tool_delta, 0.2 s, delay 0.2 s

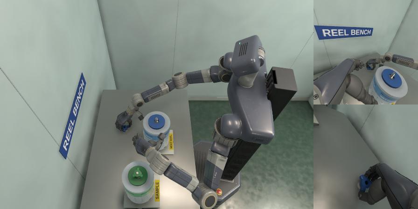R -208 1278 783, 0 100 0, -89 0 -47, 39, tips 15 18 124, 20 72 125, 4 72 125, -13 77 122, -27 68 109. L -39 998 544, 24 70 67, 94 0 -34, 96, tips 15 14 122, 21 -107 123, 4 -108 124, -12 -107 121, -28 -104 103. Base. Camera 1311, 0 79 61, 100 0 0

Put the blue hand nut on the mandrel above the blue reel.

R504499448501501487486t501521495i500487497m500493498r500498500l500500500 L500500500t500501500i500500500m500500500r500500500l500498499
